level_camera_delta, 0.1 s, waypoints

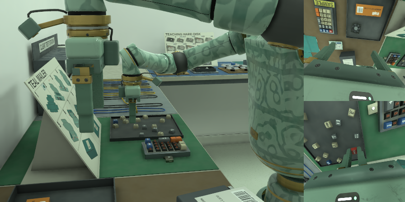R -67 341 998, -1 100 0, 11 0 -99, 18. L -96 152 478, 0 100 0, -3 0 100, 110. Base. Camera 408, 0 27 96, 100 0 0

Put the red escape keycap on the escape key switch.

R523486429499568500495 L500501500 B500499500
